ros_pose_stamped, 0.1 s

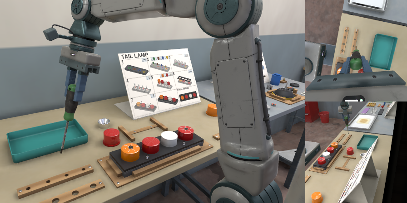R 481 213 1104, -6 27 -96, 96 29 2, 31. Base. Camera -117 388 1351, 74 -55 -40, -57 -82 6
pose: {position: {x: 0.4809, y: 0.2131, z: 1.1039}, orientation: {x: -0.590, y: -0.795, z: -0.090, w: 0.105}}
gripper: {position: 0.0311}
base: {forward: 0.0000, left: 0.0000, turn_left: 0.000}

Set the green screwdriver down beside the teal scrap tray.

pose: {position: {x: 0.5079, y: 0.2566, z: 1.0944}, orientation: {x: -0.647, y: -0.735, z: -0.140, w: 0.143}}
gripper: {position: 0.0004}
base: {forward: 0.0001, left: 0.0000, turn_left: 0.000}
